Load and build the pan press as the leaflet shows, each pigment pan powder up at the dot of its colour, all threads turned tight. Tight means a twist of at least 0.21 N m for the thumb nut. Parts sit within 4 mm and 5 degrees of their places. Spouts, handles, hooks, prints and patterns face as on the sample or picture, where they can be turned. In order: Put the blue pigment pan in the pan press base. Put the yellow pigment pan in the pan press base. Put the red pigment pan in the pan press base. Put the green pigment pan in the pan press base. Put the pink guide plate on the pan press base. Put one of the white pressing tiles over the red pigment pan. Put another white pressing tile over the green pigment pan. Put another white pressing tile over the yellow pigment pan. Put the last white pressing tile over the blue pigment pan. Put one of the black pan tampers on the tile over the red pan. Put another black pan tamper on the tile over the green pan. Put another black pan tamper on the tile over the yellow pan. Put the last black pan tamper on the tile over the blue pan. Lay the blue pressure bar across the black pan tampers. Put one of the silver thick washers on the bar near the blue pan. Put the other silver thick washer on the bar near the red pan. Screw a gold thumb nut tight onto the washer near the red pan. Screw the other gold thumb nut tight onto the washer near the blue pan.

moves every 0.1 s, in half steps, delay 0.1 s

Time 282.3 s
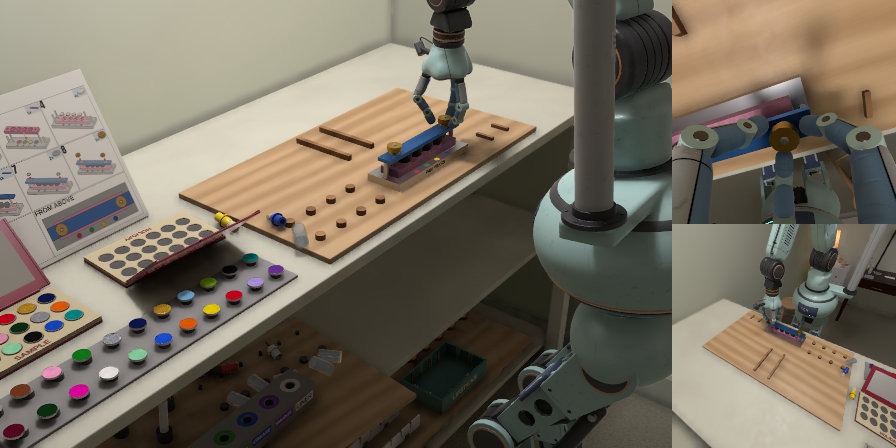C530 R545677655500600501598500519034t500475646i522512646m479513647e570540616

R500498500500404500500
R500500500498404500500
R500500500498402500500
R500500500500402500500
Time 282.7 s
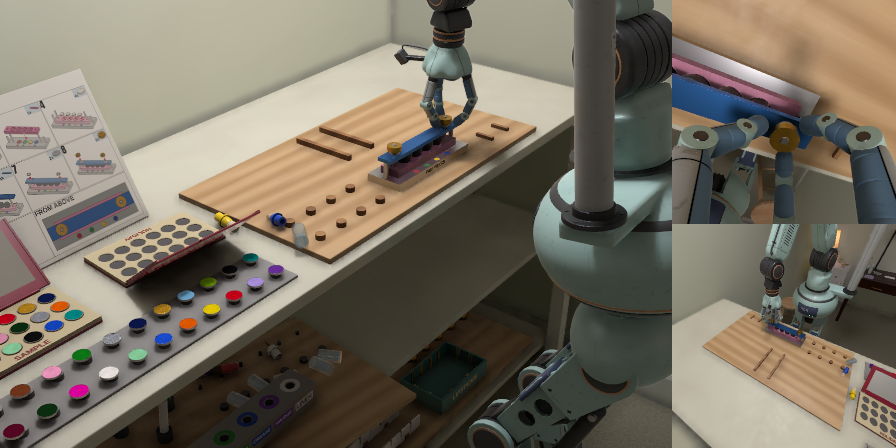C530 R545677655500600500561500579034t500475646i522512646m479513647e570540616

R500500500502404500500
R500500500500410500500
R500500500500442500500
hold
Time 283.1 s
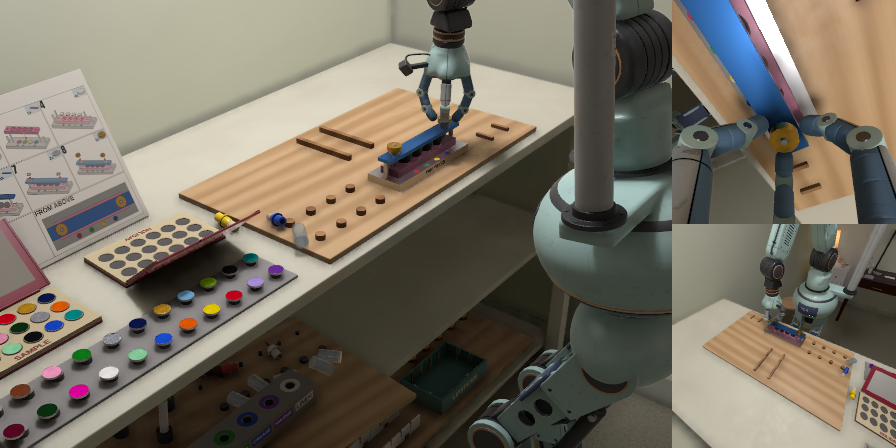C530 R545677655499600501505499600034t500475646i522512646m479513647e570540616

hold
hold
R500500500500494500500t500510500i491495500m509495500
R500500500498490500500t500502500i497498499m504498499
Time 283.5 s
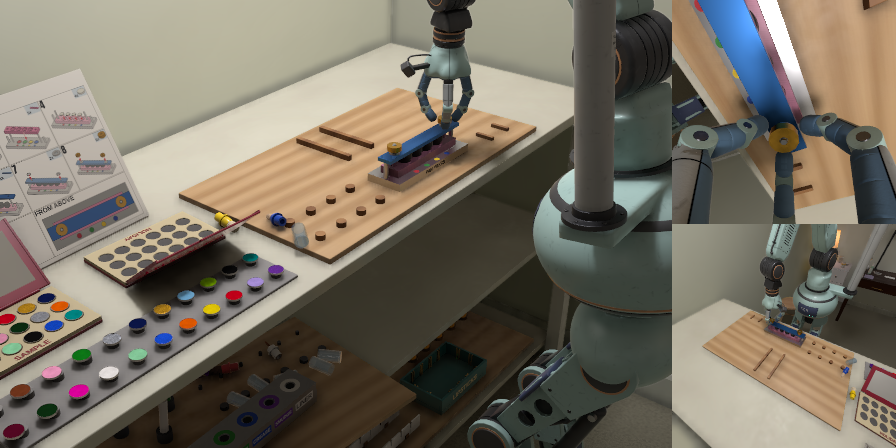C530 R545677655499600501502499600031t500477646i521512646m480512647e570540616

R500500500498492500500t500503500i497498500m503498500
R500500500500504500500t500501500i499499500m502499499
R500500500500546500500t500505499i494497498m506496498
R500500500500586500500t500508497i490494496m510494495
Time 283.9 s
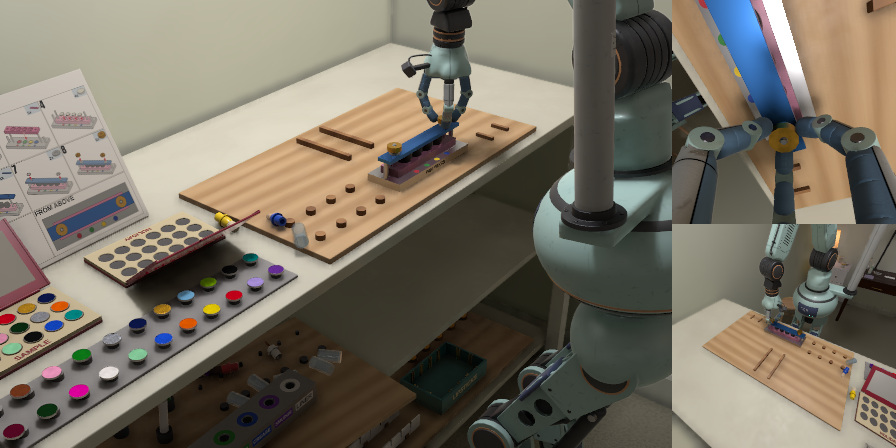C530 R545677655499600500505500600025t500480647i518510647m482511647e570540616

R500500500500606498500i492495496m509493496
R500500500500610498500t500506498i493497497m507493497
R500500500502610500500i492498497
R500498500502610500500m505492497
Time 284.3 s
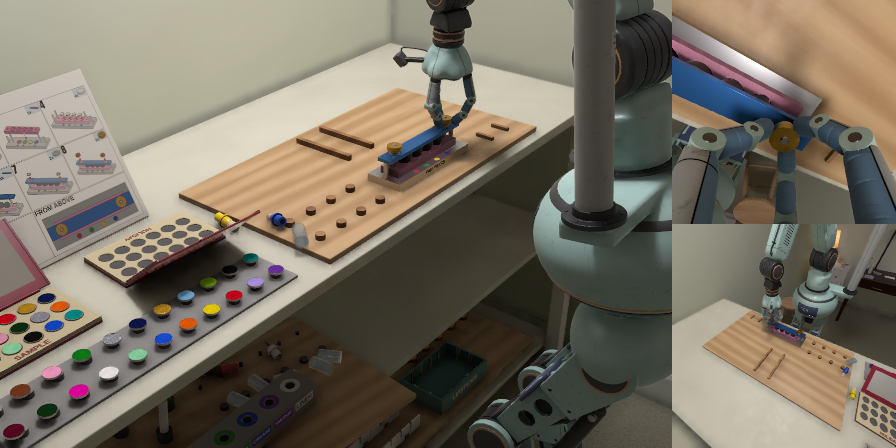C530 R545677655500600500580500560023t500481646i518508646m485512647e570540616

R500500500500610500500t500506497i491499496m505491496
R500500502500612500500t500508497i488500496m506492496
R500500500500610500500t500507497m507491496
R500500498500602500500t500508497i486503496m507488495
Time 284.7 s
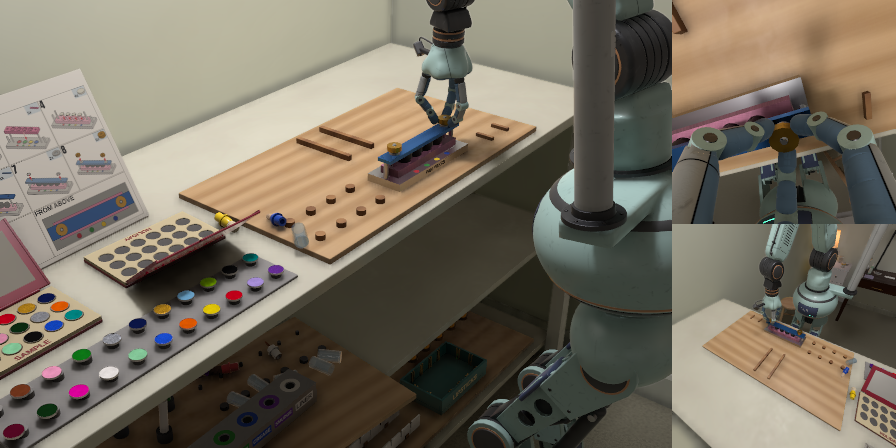C530 R545677656500600500600500493022t500482646i518504645m486513646e570540616

R500500498500564500500i486505496m506485495
R500500498500526500500i485507496m505484495
Rm504483495
hold
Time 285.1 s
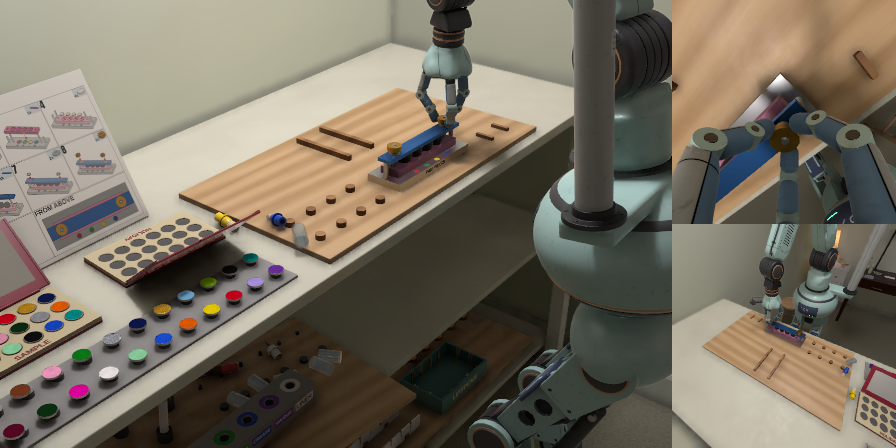C530 R545677655500600500589500455022t500482646i519503646m487514646e570540616

Rt500506497i490501497m506491496
R500500498500496500500t500502499i496502499m501496499
R500500498500490500500t500499500i501501500m499500500
R502500498500480500500t500497500i502503500m496501500
R502500500500466500500t500495500i503503500m495502500
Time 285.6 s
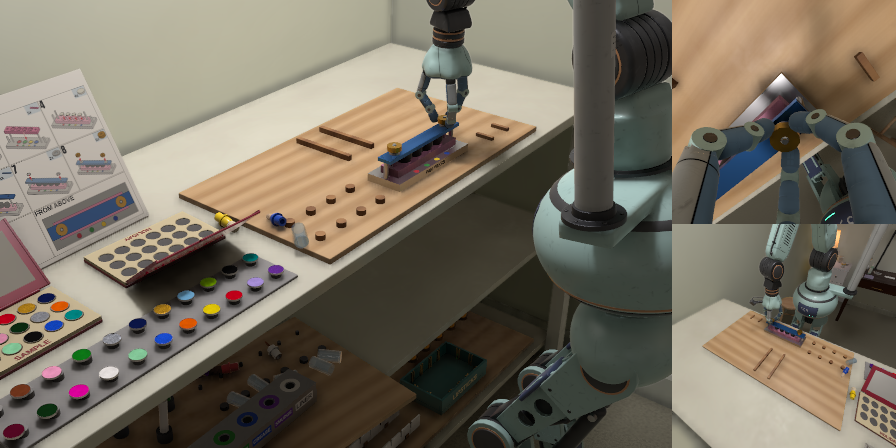C530 R545677655500600500592501460024t500481646i521503646m487515646e570540616

R500500500500436500500
R500500500500408500500i501502500m497501500
R500500500500394500500i500504500m497498500
R500500500500394500500i499505500m497497500
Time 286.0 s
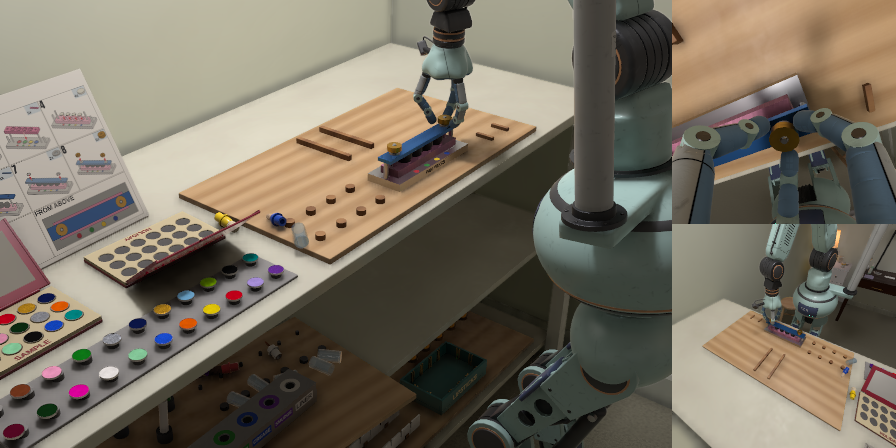C530 R545677655500600500599500514032t500476646i523506646m482517646e570540616

R500500500500394500500i499505501
R500500500500392500500t500499500m498498500
R500500500500392500500
R500500500500392500500i500501500
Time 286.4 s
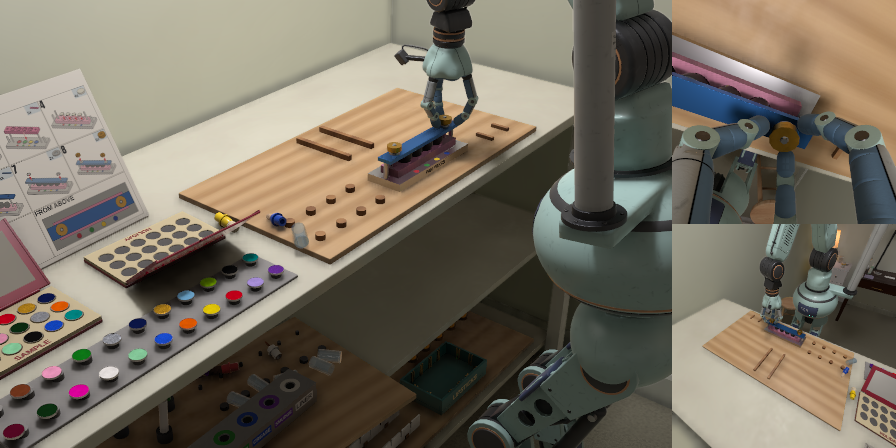C530 R545677655500600500560500580033t500476646i522511647m479513646e570540616

R500500500500392500500
R500500500500392500500
R500500500500392500500
R500500500498392500500
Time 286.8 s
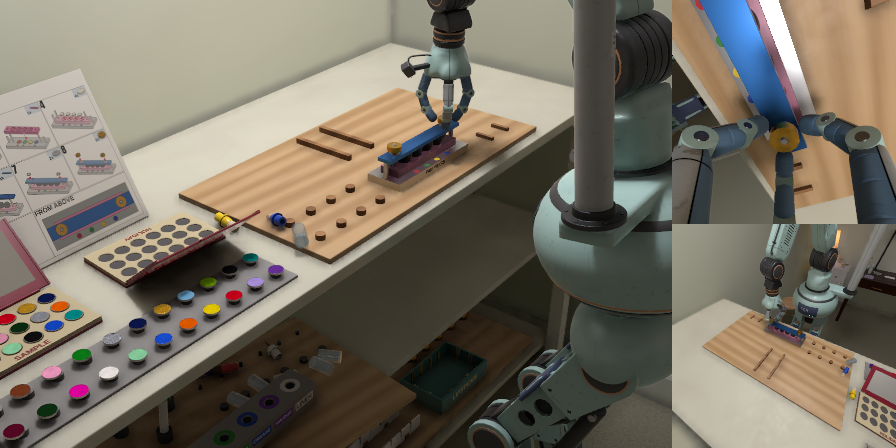C530 R545677655499600501483499599033t500475646i522512646m479513646e570540616

R500500500498394500500
R500500500500392500500
R500500500500392500500
R500500500500400500500
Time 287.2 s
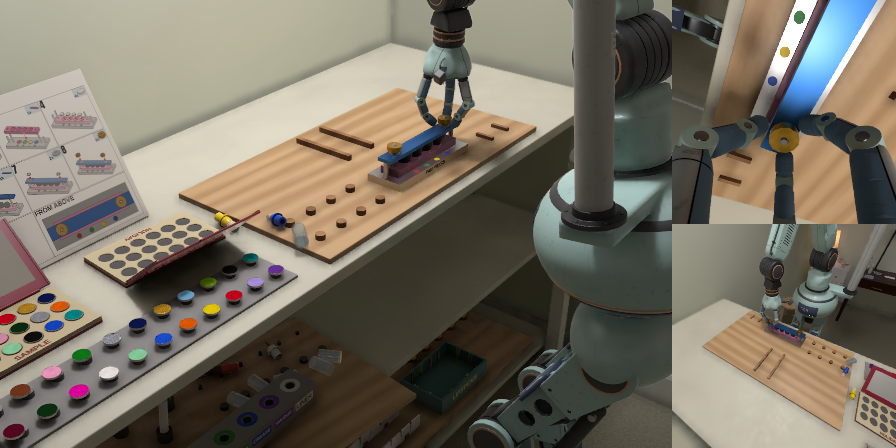C530 R545677655499600500424500565033t500475646i522512646m479513646e570540616

R500500500500436500500
R500500500500476500500
hold
hold
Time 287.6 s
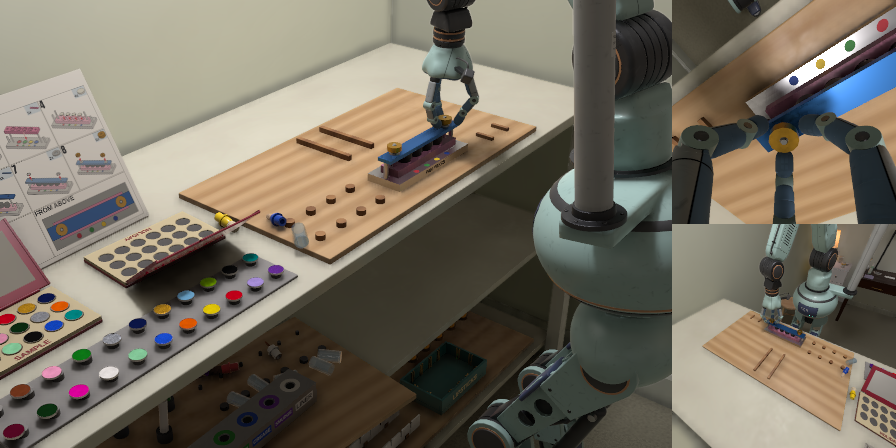C530 R545677655500600500402500522033t500475646i522512646m479513646e570540616

R500500502502494500500t500505500i495498500m504497500
R500500502502490500500t500503499i497499499m502499499
R500500500500492500500t500509497i488494495m511493495
Rt500504500i496498500m503498500
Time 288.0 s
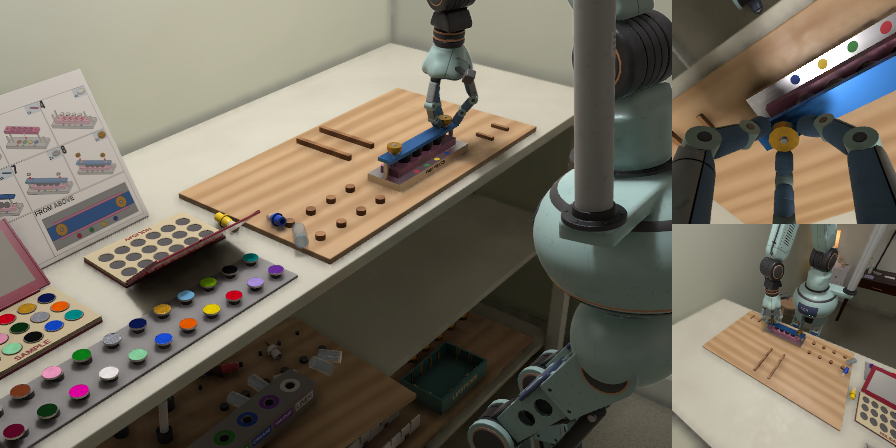C530 R545677655499600501401499517027t500479646i519511646m481511646e570540616

Rt500500501i502501501m499501502
R500498500t500505498i492494496m507496497
Rt500514493i480488488m519489489
R500500500500504500500t500521488i473484481m526485482
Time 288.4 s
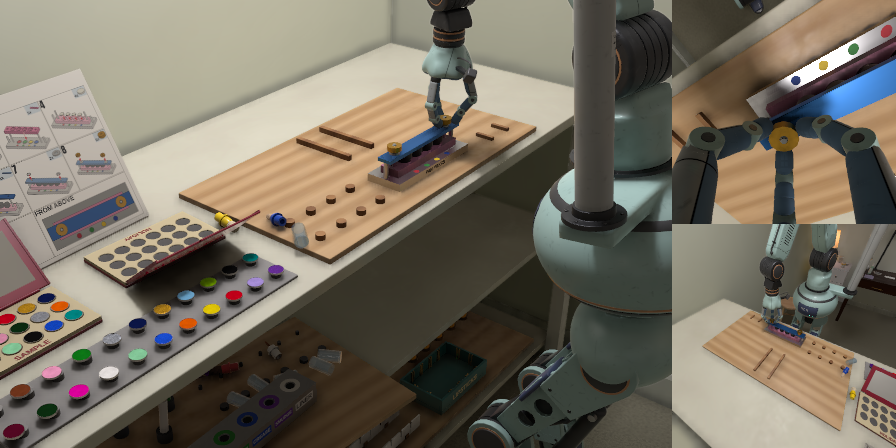C530 R545677655499600500401499516023t500481646i517510646m483510646e570540616

R500500500500526500500m524486483
R500500498500548500500t500517491i479486486m520488487
R500500498500558500500t500512494i483490491m513489492
R498500498500558500500t500515493i479490488m515486490
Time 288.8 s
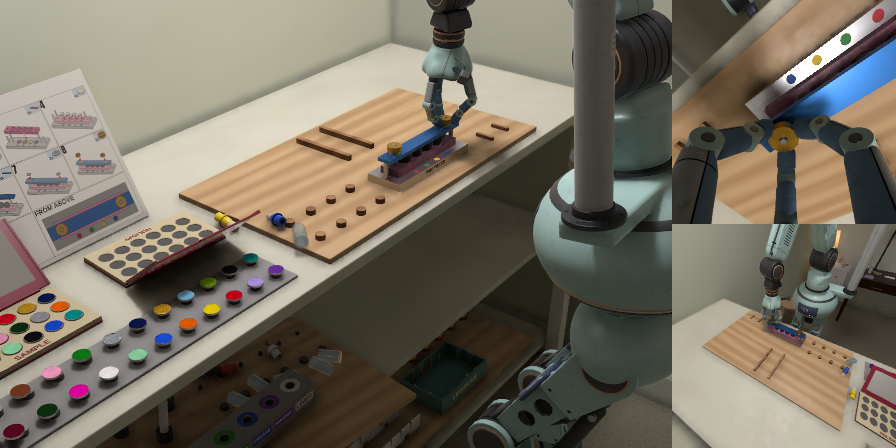C530 R545677655500600501408499539020t500482645i517507645m487512644e570540616

R498500498500554500500t500517491i475491486m516482488
R498500498500550500500t500520489i472491483m517479486
R498500498500540500500i471493483m515477486
R500500500500528500500i473496485m514475486
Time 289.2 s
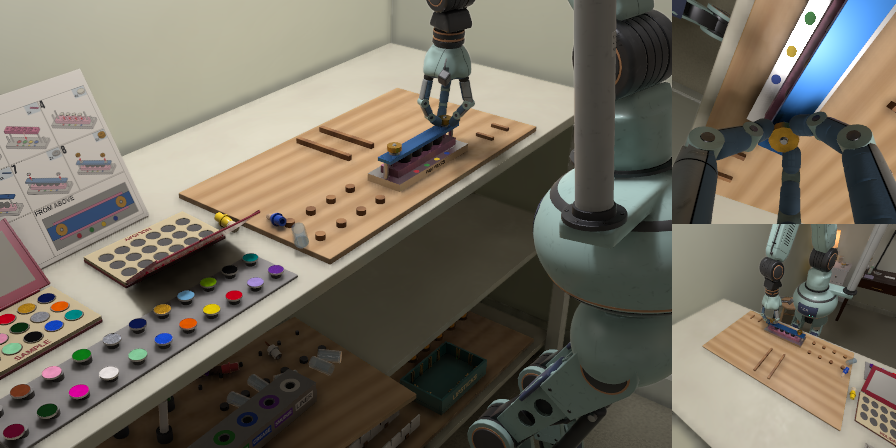C530 R545677655500600500429500571020t500481645i516503644m489515644e570540616

R502500500500516500500i475498486m514473485
hold
Ri474500486m512470485
hold
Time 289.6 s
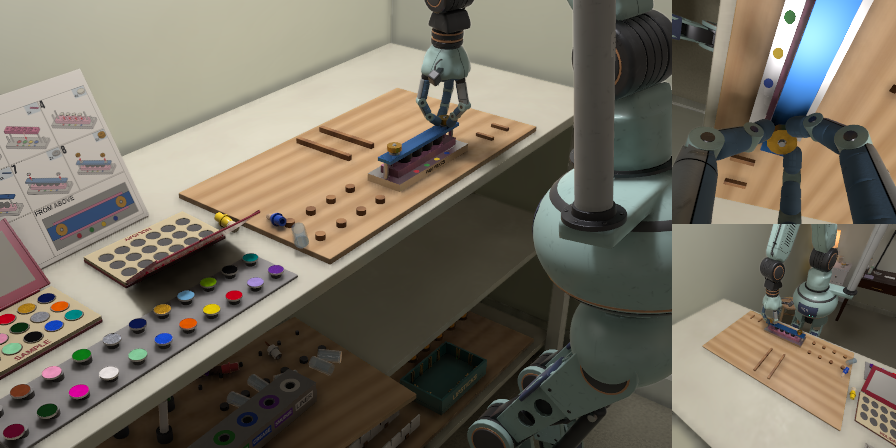C530 R545677655500600501436500577019t500482645i515502644m488515644e570540616

Ri474502486m511468484
hold
Rt501515492i480499490m510475488
Rt500505497i493500497m505493497
Rt500499500i501500500m500501500
Rt500497500i502502500m498502500
Rt500495500i503503500m496502500
Rt500493501i506508501m492500501
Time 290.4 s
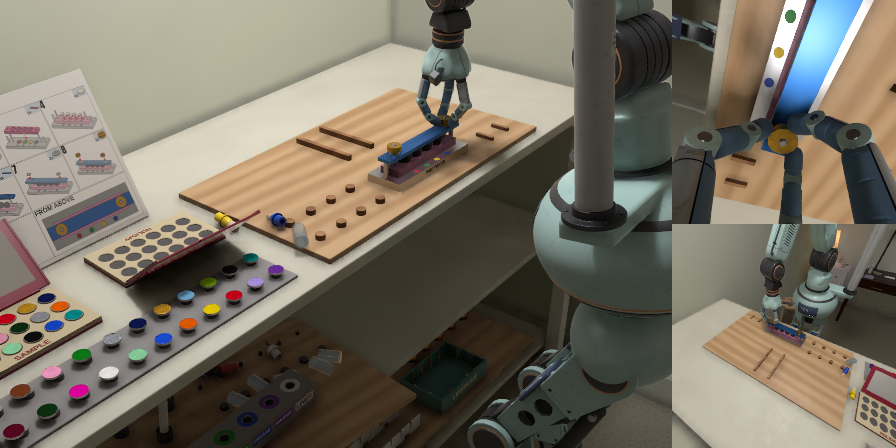C530 R545677655500600501436500577026t500478645i519503644m487518644e570540616

Ri508510502m490497502
Ri505509502m492496502
Ri502505501m495497501
Rt500499501
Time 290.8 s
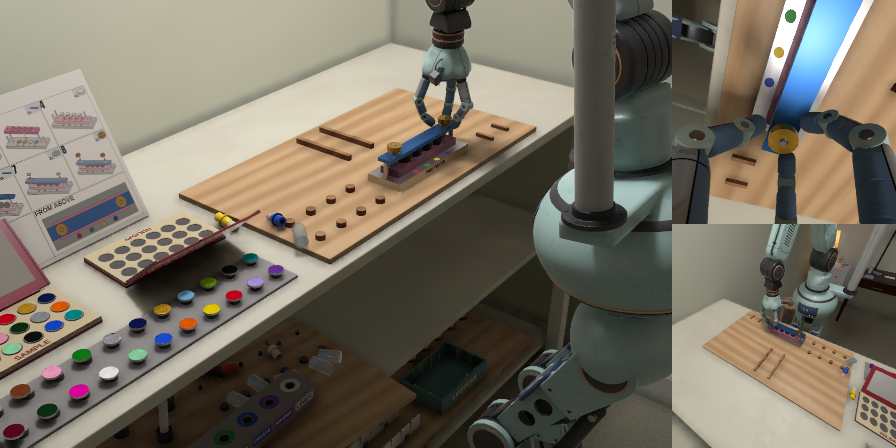C530 R545677655500600500436500577039t500473646i524513646m477514646e570540616

hold
Rm499500500
Ri500501501
R500500500500494500500
R500500500500462500500
R500500500500430500500
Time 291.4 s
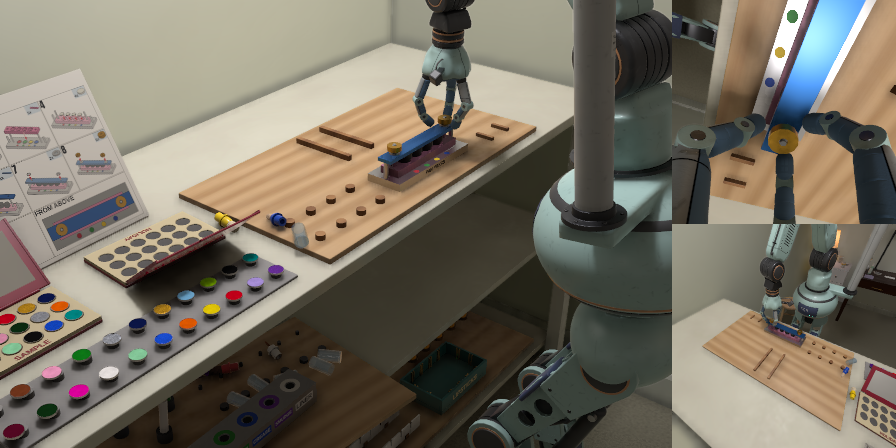C530 R545677655500600500432500574040t500472647i525514647m476514646e570540616

R500500500500416500500
R500500500500418500500
R500500500500446500500
hold
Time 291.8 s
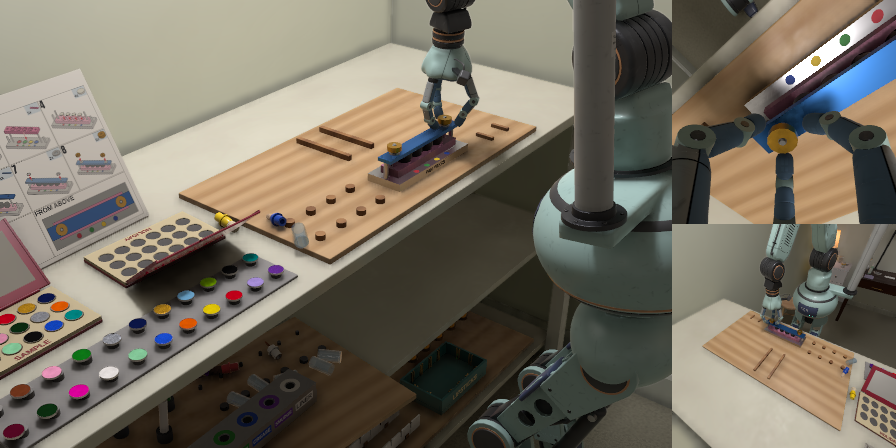C530 R545677655500600501402499522040t500472647i524514647m476514646e570540616

hold
hold
R500498500500494500500t500512500i489494500m510494500
R502498500500490500500
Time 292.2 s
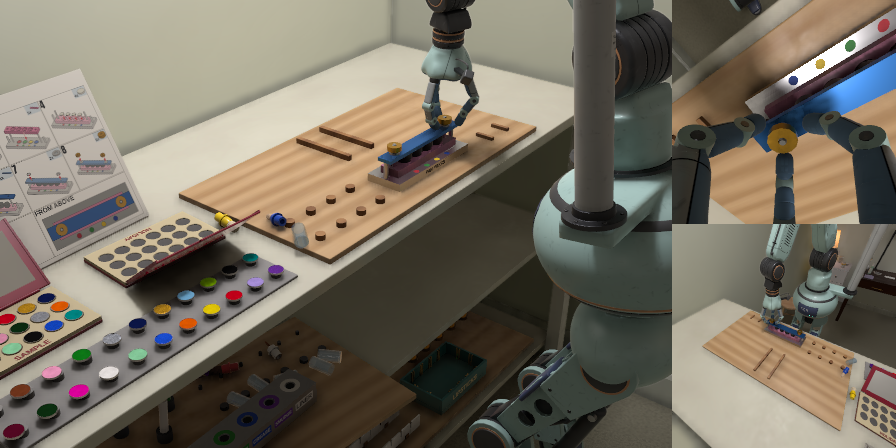C530 R545677655500600501402500519037t500474647i523513647m477514647e570540616

R502498500500492500500t500512500i489494500m510494500
Rt500502499i497498498m502498499
Rt500506496i492495494m507495495
Rt500511493i486491490m514491491
